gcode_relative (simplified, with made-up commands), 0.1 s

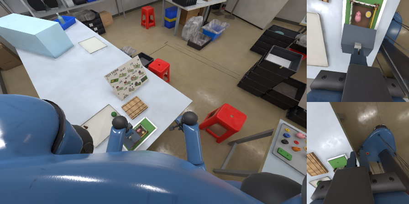R 365 -111 209, 11 4 -99, -69 -72 -11, 12. L 245 229 186, 0 0 -100, -53 -85 0, 3. Base. Camera 98 16 921, 51 12 -85, 23 -97 0

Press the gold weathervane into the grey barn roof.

T2 G91 G1 X0.2 Y0.1 Z-4.2 A0.0 B0.0 C-0.5 S0.3
